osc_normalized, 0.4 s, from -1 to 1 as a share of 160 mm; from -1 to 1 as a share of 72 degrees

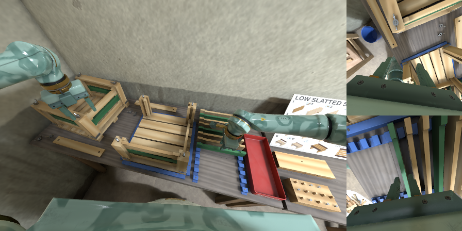R 391 -233 883, 1 0 -100, 98 -17 1, 23. L 409 382 1082, 0 0 -100, 66 -75 0, 66. Base. Camera 122 4 1433, 64 3 -77, 5 -100 0

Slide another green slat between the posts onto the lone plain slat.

[0.000, 0.001, -0.046, 0.001, 0.000, 0.006, 0.57, 0.000, 0.000, 0.000, 0.000, 0.000, 0.000, -0.20, 0.000, 0.000, 0.000]
